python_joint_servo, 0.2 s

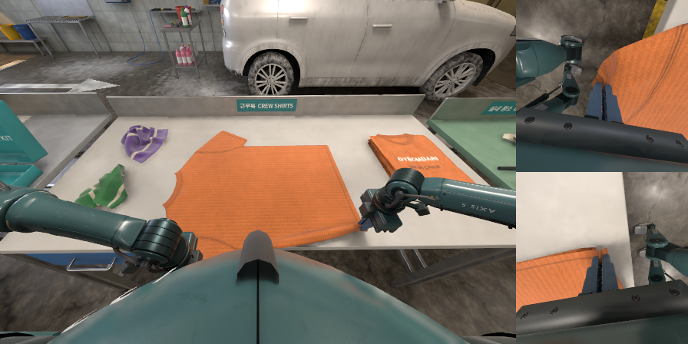R joints 69 72 -99 113 -109 66 -45, 362 -333 860, 1 1 -100, -100 -1 -1, 4. L joints 75 50 -118 140 -128 74 8, 230 172 872, 1 0 -100, 100 1 1, 3. Torso joints 465. Base. Head 0 48. Camera 108 0 1391, 67 0 -74, 0 -100 0
right.servo_j([1.204, 1.249, -1.733, 1.971, -1.894, 1.143, -0.779])
right.gripper.move(0.004)
left.servo_j([1.304, 0.877, -2.061, 2.444, -2.242, 1.291, 0.146])
left.gripper.move(0.003)
torso.move(0.465)
base.move(0.000, 0.000, 0.000)
head.move(0.000, 0.837)

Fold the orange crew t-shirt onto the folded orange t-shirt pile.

right.servo_j([1.204, 1.260, -1.734, 1.986, -1.901, 1.143, -0.772])
right.gripper.move(0.000)
left.servo_j([1.301, 0.878, -2.064, 2.456, -2.255, 1.298, 0.157])
left.gripper.move(0.000)
base.move(-0.013, 0.000, 0.000)
head.move(-0.003, 0.836)
